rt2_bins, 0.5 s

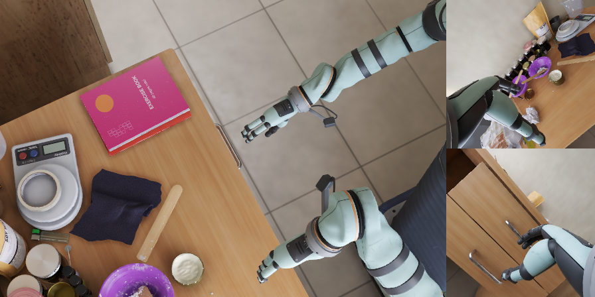R 426 -406 168, 57 0 -82, 82 0 57, 54, tips 13 6 105, 18 72 105, 3 72 105. L 560 -56 526, -1 0 -100, -100 0 1, 81, tips 13 10 103, 18 -89 104, 3 -89 105. Camera 745 150 1791, -13 -33 -94, -89 45 -3

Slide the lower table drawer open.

0 129 128 100 128 128 128 85 128 128 128 128 128 128 128 128 128 127 128 100 128 128 128 0 128 128 128 128 128 128 128 128 128
